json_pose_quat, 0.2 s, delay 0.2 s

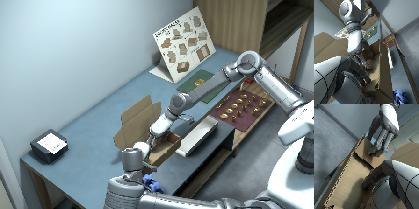R 697 -61 21, 19 -1 -98, 20 98 3, 38, tips 14 23 134, 26 77 136, 7 78 135, -11 43 71. L 658 84 51, 20 -14 -97, -39 90 -20, 34, tips 15 -29 133, 25 -77 134, 6 -81 134, -10 -44 65. Base. Camera -102 887 1289, 49 -59 -64, -78 -63 -2
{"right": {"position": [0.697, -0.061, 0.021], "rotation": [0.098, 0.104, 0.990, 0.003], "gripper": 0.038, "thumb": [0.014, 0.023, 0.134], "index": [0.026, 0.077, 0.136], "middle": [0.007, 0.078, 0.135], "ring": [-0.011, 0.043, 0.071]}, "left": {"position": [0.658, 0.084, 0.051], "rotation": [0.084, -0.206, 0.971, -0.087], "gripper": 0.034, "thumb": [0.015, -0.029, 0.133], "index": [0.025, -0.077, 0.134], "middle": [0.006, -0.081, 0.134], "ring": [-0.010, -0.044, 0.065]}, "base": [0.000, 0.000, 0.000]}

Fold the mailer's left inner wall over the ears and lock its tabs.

{"right": {"position": [0.695, -0.065, 0.006], "rotation": [0.095, 0.100, 0.990, -0.011], "thumb": [0.014, 0.024, 0.134], "index": [0.027, 0.078, 0.137]}, "left": {"position": [0.657, 0.086, 0.041], "rotation": [0.107, -0.084, 0.990, -0.034], "gripper": 0.021, "thumb": [0.015, -0.037, 0.132], "index": [0.025, -0.073, 0.135], "middle": [0.006, -0.072, 0.134]}}
